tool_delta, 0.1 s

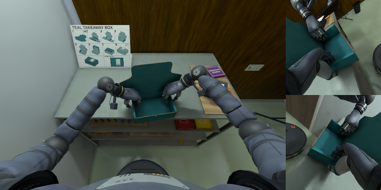R 165 580 384, 0 100 -1, -100 0 -10, 28, tips 15 26 124, 21 68 125, 4 68 125, -13 69 122, -27 71 109. L -56 580 344, 0 100 0, -97 0 -24, 28, tips 15 -25 125, 21 -68 125, 4 -68 125, -13 -69 122, -27 -71 109. Base. Head 0 54. Camera 1437, 0 81 59, 100 0 0

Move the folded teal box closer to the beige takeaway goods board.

R500500500500500500496t500503500i500496500m500496500r500496500l500496500 L500500500500500500494t500495500i500504500m500505500r500505500l499504500 B500500500
